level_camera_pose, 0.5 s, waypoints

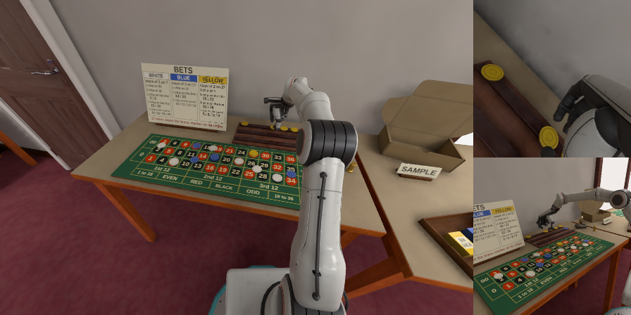R 208 527 821, 0 100 -1, -6 0 100, 29, tips 23 31 155, 23 101 157, 9 62 106, -14 57 94, -30 55 85. Base. Camera 565, 0 69 73, 100 0 0
R552632455500600499494500600029t500500500i500500500m500500500r500500500l500500500 B500500500

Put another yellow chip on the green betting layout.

R553634456500600501494499600029r500500499
